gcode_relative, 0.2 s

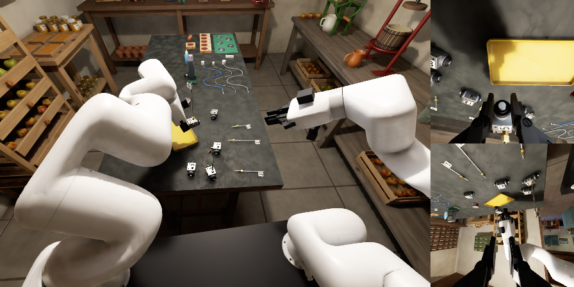R 367 -246 277, 43 70 -57, -85 52 0, 20. L 534 51 118, 7 -24 -97, 94 34 -2, 26. Camera -26 -10 661, 63 -8 -77, -13 -99 0

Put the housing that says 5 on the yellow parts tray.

T2 G91 G1 X21.4 Y26.0 Z-16.9 A-0.2 B0.3 C0.4 S0.0
